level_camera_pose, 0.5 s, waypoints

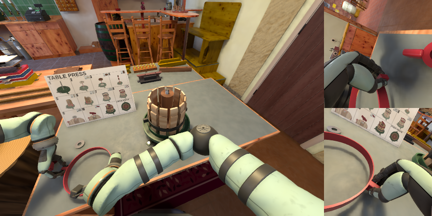R -196 483 140, -28 96 0, -2 0 100, 5, tips 12 28 104, 20 46 105, 5 46 105. L -402 483 134, 27 96 1, -2 0 100, 6, tips 13 -31 104, 18 -49 105, 5 -49 105. Base. Head 0 32. Camera 518, 0 71 70, 100 1 0
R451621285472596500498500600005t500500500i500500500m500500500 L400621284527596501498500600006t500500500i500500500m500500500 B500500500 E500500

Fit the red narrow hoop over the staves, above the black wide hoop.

R476582305481598497487500599000t506538477i495478489m498482488 L425586298536593504487501599000t504464477i499519491m499519489 E499500
